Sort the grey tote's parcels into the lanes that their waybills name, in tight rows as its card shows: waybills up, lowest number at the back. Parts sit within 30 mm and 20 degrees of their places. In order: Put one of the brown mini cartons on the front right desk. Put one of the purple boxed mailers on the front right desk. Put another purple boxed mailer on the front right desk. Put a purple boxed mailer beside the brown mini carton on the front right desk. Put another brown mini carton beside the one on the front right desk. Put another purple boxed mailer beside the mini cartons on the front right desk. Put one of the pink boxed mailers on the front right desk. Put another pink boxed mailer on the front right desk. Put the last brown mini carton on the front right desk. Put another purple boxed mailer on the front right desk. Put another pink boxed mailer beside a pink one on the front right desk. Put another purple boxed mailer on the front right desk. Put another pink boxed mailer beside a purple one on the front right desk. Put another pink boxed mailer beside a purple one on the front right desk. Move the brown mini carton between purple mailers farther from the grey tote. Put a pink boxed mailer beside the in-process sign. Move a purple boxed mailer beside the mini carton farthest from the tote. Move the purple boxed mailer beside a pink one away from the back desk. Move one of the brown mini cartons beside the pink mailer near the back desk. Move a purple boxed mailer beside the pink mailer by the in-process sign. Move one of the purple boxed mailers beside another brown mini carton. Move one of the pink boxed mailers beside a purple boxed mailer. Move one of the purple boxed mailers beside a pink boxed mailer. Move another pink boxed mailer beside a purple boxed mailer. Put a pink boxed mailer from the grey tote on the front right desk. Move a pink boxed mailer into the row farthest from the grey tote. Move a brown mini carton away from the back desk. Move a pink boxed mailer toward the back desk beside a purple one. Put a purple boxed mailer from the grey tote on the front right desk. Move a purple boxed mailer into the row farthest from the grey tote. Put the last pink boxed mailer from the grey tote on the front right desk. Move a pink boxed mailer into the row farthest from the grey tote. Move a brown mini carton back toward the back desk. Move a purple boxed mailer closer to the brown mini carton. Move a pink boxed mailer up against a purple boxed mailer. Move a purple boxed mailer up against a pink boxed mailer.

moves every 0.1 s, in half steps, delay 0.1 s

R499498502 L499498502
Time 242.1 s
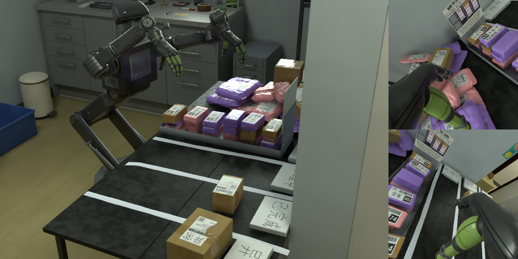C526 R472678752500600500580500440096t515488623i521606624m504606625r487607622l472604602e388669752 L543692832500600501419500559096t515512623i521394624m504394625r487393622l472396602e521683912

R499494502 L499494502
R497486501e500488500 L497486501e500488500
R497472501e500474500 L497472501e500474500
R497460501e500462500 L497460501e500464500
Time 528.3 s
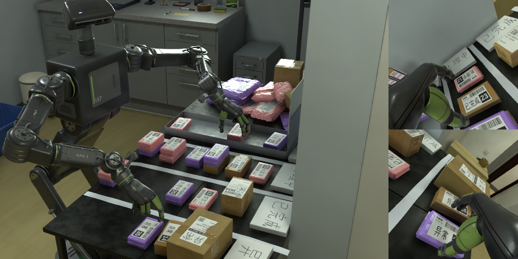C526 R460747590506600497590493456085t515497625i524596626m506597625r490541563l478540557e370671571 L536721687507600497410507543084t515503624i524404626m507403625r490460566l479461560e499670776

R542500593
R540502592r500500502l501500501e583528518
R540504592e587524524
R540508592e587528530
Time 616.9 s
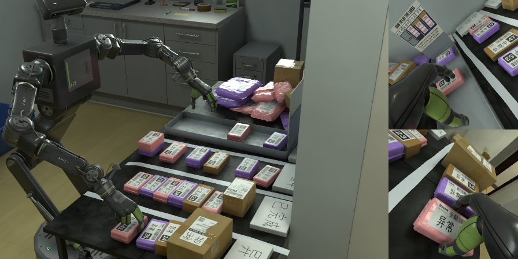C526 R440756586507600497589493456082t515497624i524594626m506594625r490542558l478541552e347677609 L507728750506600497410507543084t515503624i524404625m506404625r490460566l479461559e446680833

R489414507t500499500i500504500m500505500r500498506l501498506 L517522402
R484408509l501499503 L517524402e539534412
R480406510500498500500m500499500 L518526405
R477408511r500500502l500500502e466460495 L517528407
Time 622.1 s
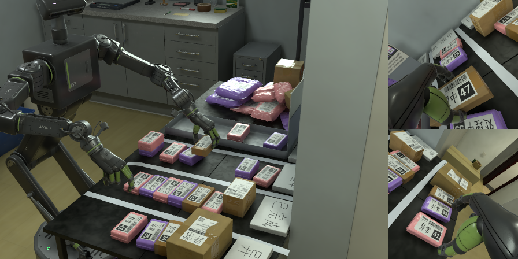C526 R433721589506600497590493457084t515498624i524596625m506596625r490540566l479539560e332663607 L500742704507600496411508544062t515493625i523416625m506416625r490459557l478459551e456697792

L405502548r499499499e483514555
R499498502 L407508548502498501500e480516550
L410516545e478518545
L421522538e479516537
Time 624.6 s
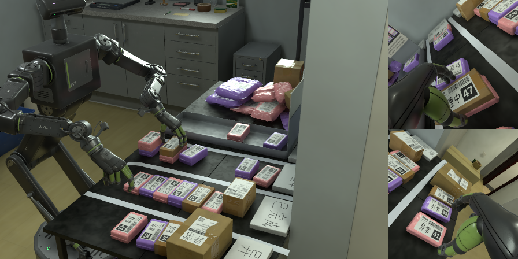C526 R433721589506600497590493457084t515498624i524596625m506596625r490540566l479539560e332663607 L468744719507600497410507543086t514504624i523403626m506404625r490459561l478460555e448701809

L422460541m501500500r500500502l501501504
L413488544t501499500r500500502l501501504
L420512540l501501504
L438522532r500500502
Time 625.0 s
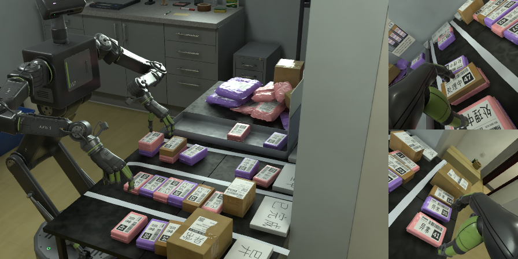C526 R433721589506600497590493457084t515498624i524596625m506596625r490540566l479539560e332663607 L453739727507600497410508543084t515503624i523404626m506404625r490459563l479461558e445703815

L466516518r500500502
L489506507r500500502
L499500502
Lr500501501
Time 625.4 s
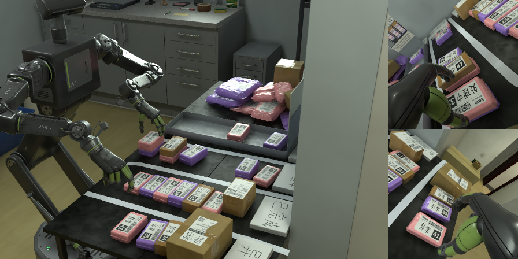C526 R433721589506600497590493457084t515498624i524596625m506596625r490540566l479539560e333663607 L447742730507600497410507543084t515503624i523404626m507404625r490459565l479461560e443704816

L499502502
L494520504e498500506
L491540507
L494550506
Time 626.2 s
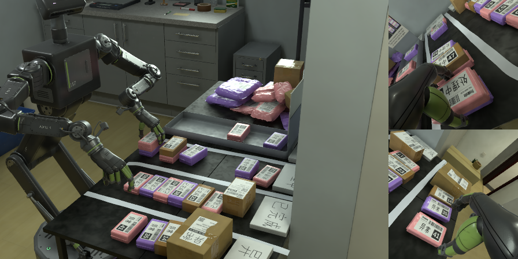C526 R433721589506600497590493457084t515498624i524596625m506596625r490540566l479539560e333663607 L446753730506600497410507543084t515503624i523404626m507404625r490460566l479461560e440707818

hold
Lt500494500i500504500m500505500
hold
Lt500495500m500505500
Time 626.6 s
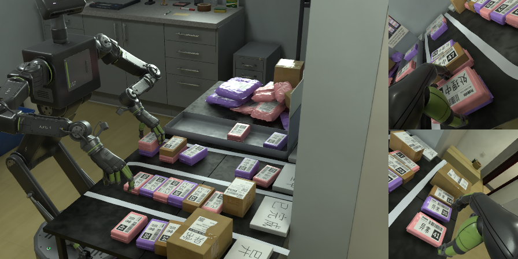C526 R433721589506600497590493457084t515498624i524596625m506596625r490540566l479539560e333663607 L446753730506600497410507543075t515498624i523407626m507408625r490460566l479461560e440707818

Lt500495500i500504500m500505500
Lt500495500m500505500
Lt500495500i500504500m500505500
Lt500501500i500504500m499500500
hold
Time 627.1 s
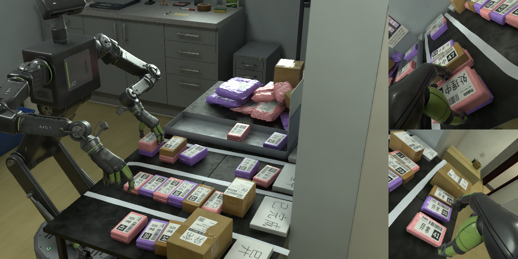C526 R433721589506600497590493457084t515498624i524596625m506596625r490540566l479539560e333663607 L446753730506600497410507543069t515496624i523412626m506412625r490460566l479461560e440707818

Lt500493500i500501500m500503499
Lt501478499i500506500m500510499r500499498l500499498
Lt502466496i499513500m500515498r500500497l501500497
Lt502465494i499516499m500517497l501500497
Lt502465494i499517499m500519497r500500497l501499497
Lr500500497l501499497
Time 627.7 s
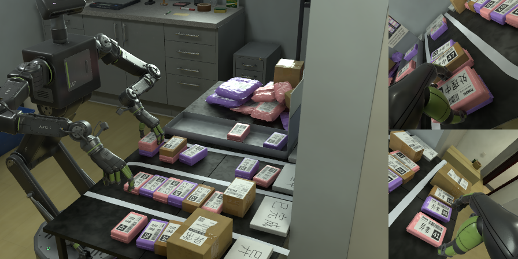C526 R433721589506600497590493457084t515498624i524596625m506596625r490540566l479539560e333663607 L446753731506600497410507543065t516492624i523412626m506412625r490460562l479461556e440707818

L500494500
L500470500t501466494i499517499r500499497l500500498
L499442502
L499424502r500499497l500500498
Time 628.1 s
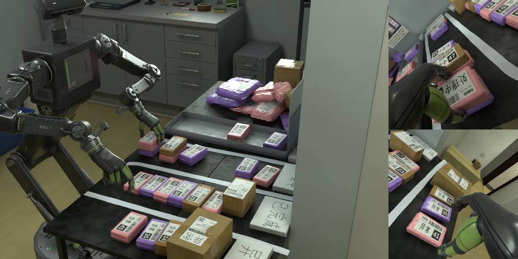C526 R433721589506600497590493457084t515498624i524596625m506596625r490540566l479539560e333663607 L446749730506600497410507543065t516492625i523412626m506412625r490459559l479460554e441706817

L497426501e528478486
L497452501e519484488
L499482502r500499499l500499499e508494496
hold
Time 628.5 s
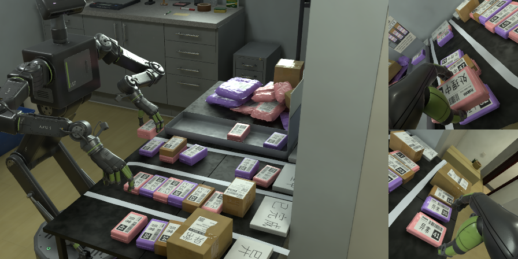C526 R433721589506600497590493457084t515498624i524596625m506596625r490540566l479539560e333663607 L446737730507600497410507543065t516492625i523412625m506412625r490459557l479460552e445703815

hold
Lt502466494r499499499l500499499
hold
B506498498
B517495494
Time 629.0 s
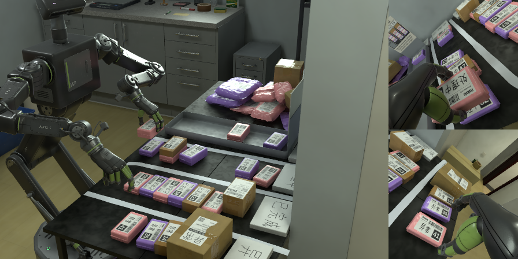C526 R433720588506600497590493456084t515498624i524596625m506596625r490540566l479539560e333663606 L446737729507600497410508544065t516492625i523412625m506412625r489457556l478458551e446703814

B529491489
B539488485
B547485483
B552483482
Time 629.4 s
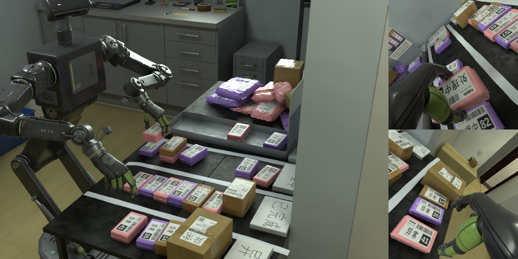C526 R440721571506600497588493452084t515498624i524596625m506596625r490540566l479539560e340663596 L460737712506600497412507547065t516492625i523412625m506412625r489457556l478458551e460702799

B554482481
B552483480
B549485481
B542487484
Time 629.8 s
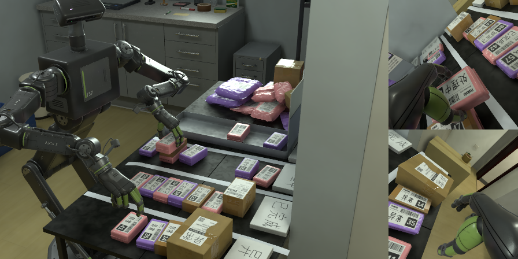C526 R446722552505600497585494448084t515498624i524596625m506596625r490540566l479539560e348663580 L473737691506600497415507552065t516492625i523412625m506412625r489457556l478458551e480703776

B533489488
B522493492
B510497496
hold
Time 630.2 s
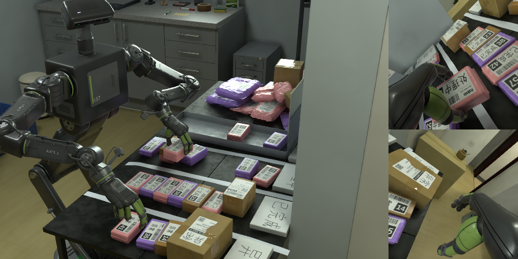C526 R449722541505600497584494446084t515498624i524596625m506596625r490540566l479539560e350663573 L479737680506600497416507554065t516492625i523412625m506412625r489457556l478458551e489703765

hold
hold
hold
hold
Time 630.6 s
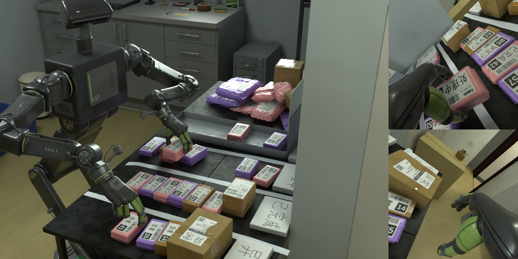C526 R448721542506600496584493446084t515498624i524596625m506596625r490540566l479539560e351663573 L479737681506600496416507554065t516492625i523412625m506412625r489457556l478458551e489703765

hold
hold
hold
hold
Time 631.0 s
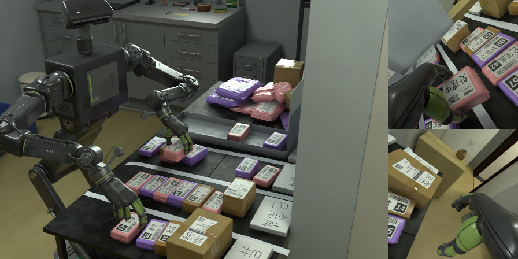C526 R449721542505600496584493446084t515498624i524596625m506596625r490540566l479539560e351663573 L479737681506600496416507554065t516492625i523412625m506412625r489457556l478458551e489703765

L525500507500498500500
L551502511500496500500
L573504517500494500500
L586508519498494499500
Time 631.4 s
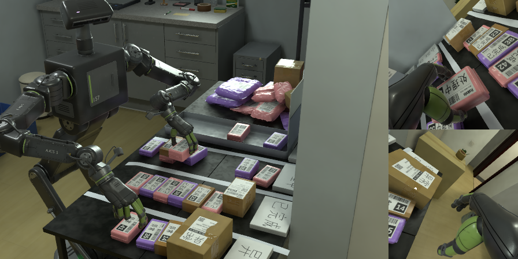C526 R449721542505600496584493446084t515498624i524596625m506596625r490540566l479539560e351663573 L491738683506600497415507551065t516492625i524412625m506412625r489457556l478458551e489698770

L592510521498494499500
L592512521500494500500
L592518521500492500500
L590526521498492499500t503466494m499518497
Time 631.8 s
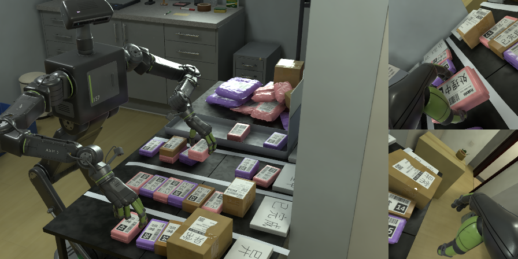C526 R449721542505600496584493446084t515498624i524596625m506596625r490540566l479539560e351663573 L509742687506600497412506548065t516492625i524412625m506412625r489457556l478458551e489692778

L582540520498494499500e500488513
L572550519498496499500
L558548516501496498500
L543540511501496498500
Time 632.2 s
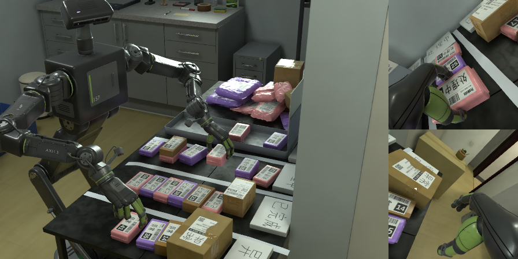C526 R449721542505600496584493446084t515498624i524596625m506596625r490540566l479539560e351663573 L526753691506600497410507544065t517492625i523412625m506412625r489457556l478458551e489692779

L523522506
hold
hold
hold
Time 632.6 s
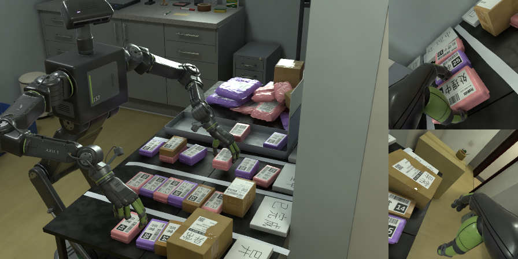C526 R449721542505600496584493446084t515498624i524596625m506596625r490540566l479539560e351663573 L528755691506600497410507544065t517492625i523412625m506412625r489457556l478458551e489693778

hold
hold
Lt501466494
L498498499
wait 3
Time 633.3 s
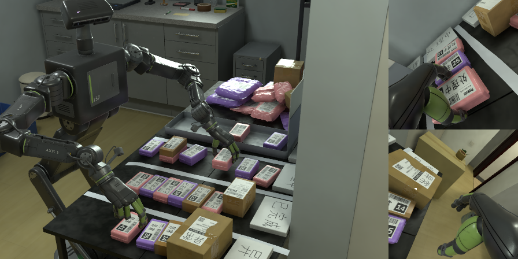C526 R449721542505600496584493446084t515498624i524596625m506596625r490540566l479539560e351663573 L528755691506600497410507543065t517492625i523412625m506412625r489457556l478458551e489693778

L501516503500502500500
L506532502
L516528497500502500500t500466494
L525512490
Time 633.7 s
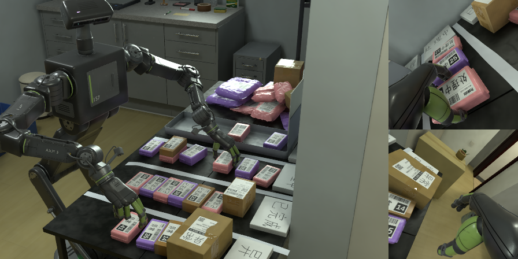C526 R449721542505600496584493446084t515498624i524596625m506596625r490540566l479539560e351663573 L530760690506600497411507545065t516492625i523412625m506412625r489457556l478458551e489695777

L525508488
L520512492
L510510497
L504510501
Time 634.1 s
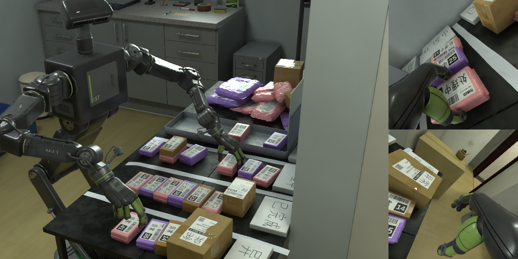C526 R448721542506600496584493446084t515498624i524596625m506596625r490540566l479539560e351663573 L533761688506600497411507545065t515493624i523413625m506413625r489457556l478458551e490696773

hold
hold
L501506504t501473497i500511500m500512499
L501500504t500491500i500504500m500504500
Lt500501500i500499500m500499500
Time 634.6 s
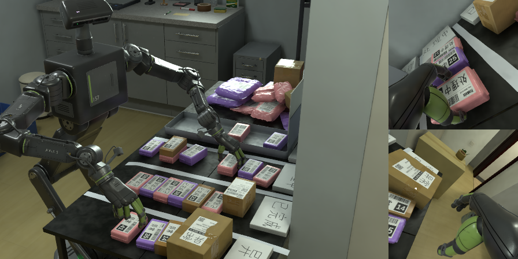C526 R449721542505600496584493446084t515498624i524596625m506596625r490540566l479539560e351663573 L534761688506600497411507545066t515494624i523413625m506413625r489457556l478458551e490696773

L501496503t500503500i500497500m500497500
L499472502t500504500i500495500m500495500
L502442505t500509500i500490500m500490500r500500503l500502504
L517428519t500507500i500494500r500501504l500501503
